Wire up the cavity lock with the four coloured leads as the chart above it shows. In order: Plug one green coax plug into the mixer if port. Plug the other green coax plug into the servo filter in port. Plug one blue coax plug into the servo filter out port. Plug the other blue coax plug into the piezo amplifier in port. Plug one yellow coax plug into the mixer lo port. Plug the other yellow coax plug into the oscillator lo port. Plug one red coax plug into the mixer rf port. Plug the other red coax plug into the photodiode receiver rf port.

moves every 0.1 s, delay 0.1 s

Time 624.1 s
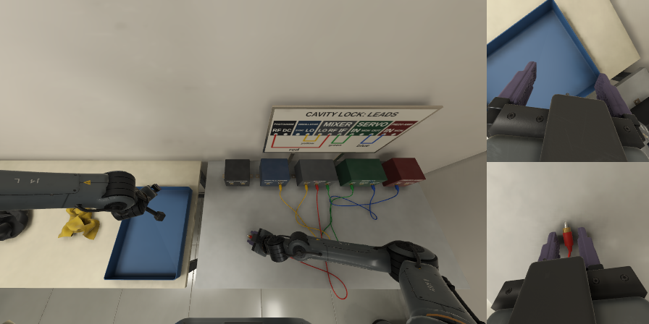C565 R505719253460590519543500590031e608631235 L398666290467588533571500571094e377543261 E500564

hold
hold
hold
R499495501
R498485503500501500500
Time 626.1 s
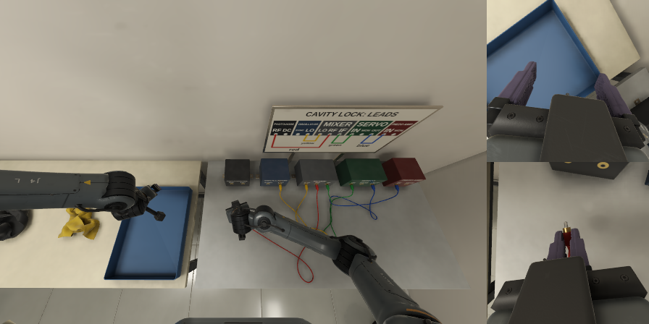C565 R486702289487590542596500529012e577645238 L398666290466588533571500571094e377543261 E500564

R489505528501517500500
R493510527501514500500
R495514524500510500500
R497515519500505500500
R498513514
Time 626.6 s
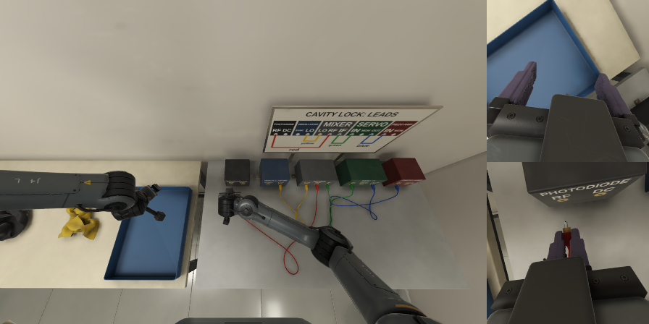C565 R481706304500590544600499501012e562645245 L398666290466588533571500571094e377543261 E500564

R500509509
hold
hold
hold
hold
R501500502
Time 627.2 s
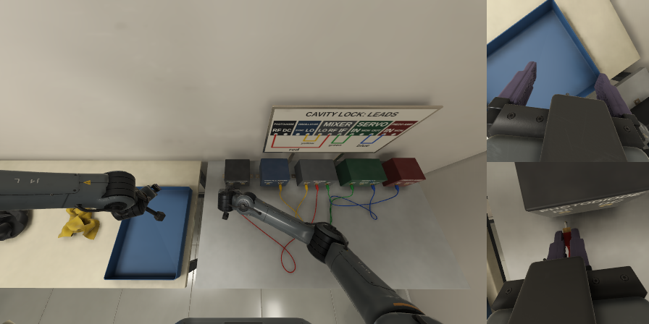C565 R480710308500590544600500500012e560643247 L398666290466588533571500571094e377543261 E500564

R501501505500501501500
R501500506
R500499506
R500500505
R500500505
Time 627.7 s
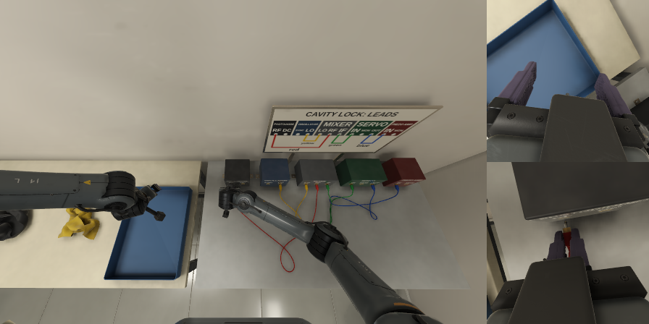C565 R480710310500590544600501499012e560643247 L398666290467588533571500571094e377543261 E500564

R501500505
R502499507
R502498509501501500500
R502498512502502500500e499495508
R502498515
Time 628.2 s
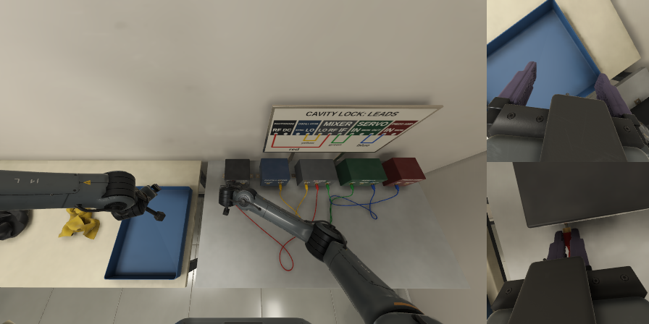C565 R480710312500590544600500500012e559643248 L398666290466588533571500571094e377543261 E500564

R503497517
R503497518503501500500
R503496519504502500500
R503495519
R503495518
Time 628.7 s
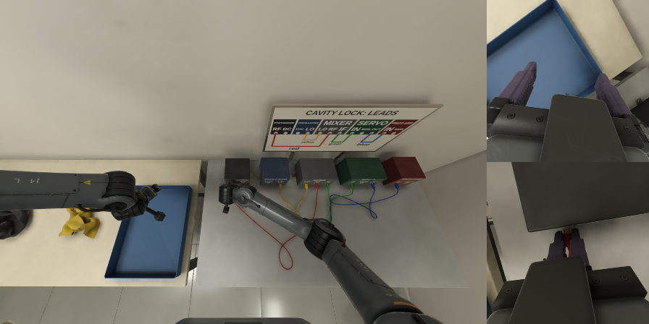C565 R480710314500590543600500499012e558642250 L398666289466588533571500571094e377543261 E500564

R503496512503501500500
R502497508
R502498505502501500500
R502498502501500500500
R501499499
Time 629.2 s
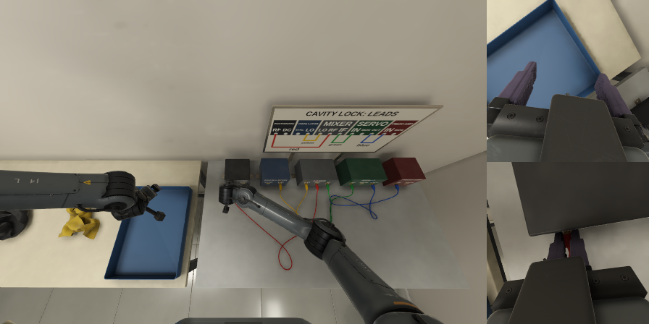C565 R480710314500590544600500499012e558642249 L398666290466588533571500571094e377543261 E500564

R501500496500500499500
R501500495
hold
hold
R501501498500500500500
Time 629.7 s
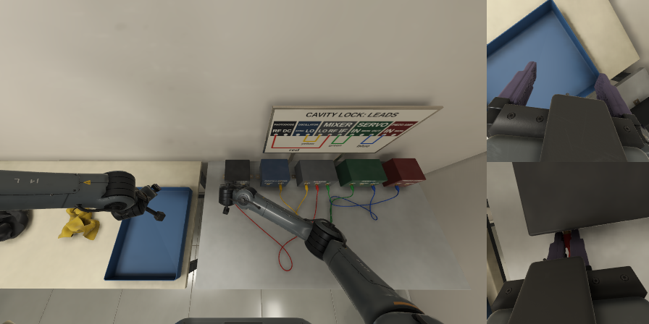C564 R480710314500590544600500500012e559642249 L398666290466588534571500571094e377544261 E500564

hold
hold
hold
R500500499500500500500
hold
hold
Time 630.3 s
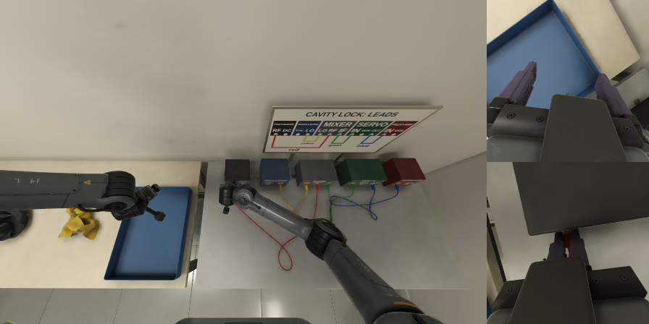C565 R480710314500590545600501500012e559642249 L398666290466588533571500571094e377544261 E500564

hold
R500500499500500500520
hold
hold
hold
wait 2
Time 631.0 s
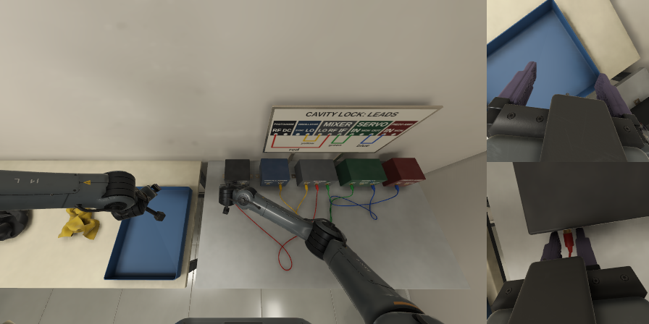C565 R480710314500590545600501500032e559642249 L398666290467588533571500571094e377543261 E500564

hold
R501496497499500500500
R501488491
R501479485
R501472480
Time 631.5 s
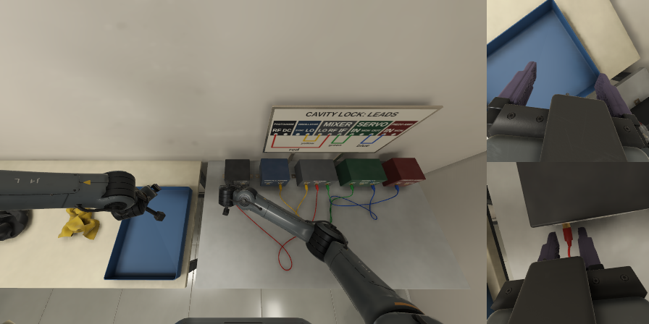C565 R480706311499590544600501500032e560643248 L398666290467588533571500571094e377543261 E500564

R500469474
R499469469
R500473468
R500476468
R500481473
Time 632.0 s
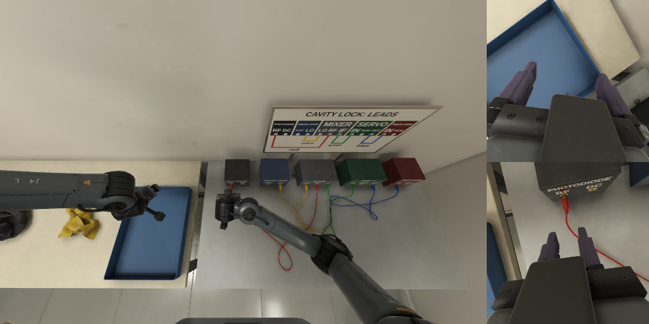C565 R481690295499590544600501500032e563648239 L398666290467588533571500571094e377543261 E500564

R499487481
R500493489
R500497496
hold
hold
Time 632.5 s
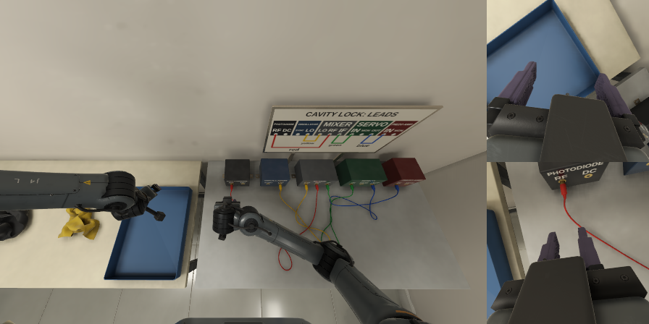C565 R481685288499590544600501500032e564649234 L398666290467588533571500571094e377543261 E500564

hold
hold
hold
hold
hold
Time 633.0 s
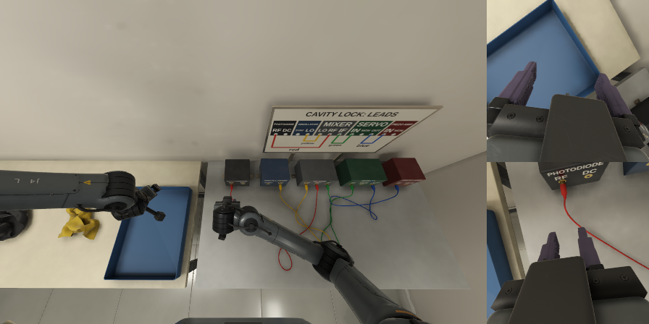C565 R481685288500590544600501500032e564649234 L398666290467588533571500571094e377543261 E500564

hold
hold
hold
hold
hold
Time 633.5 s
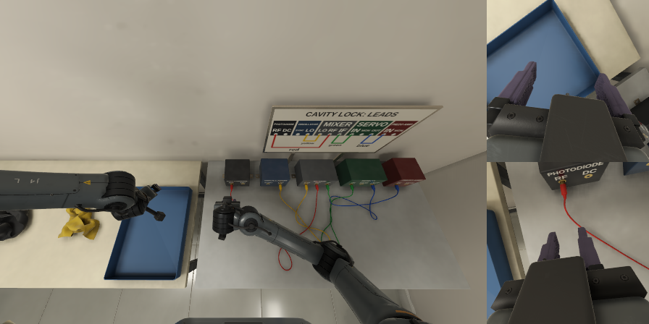C565 R481685288500590544600501500032e564649234 L398666290467588533571500571094e377543261 E500564

done
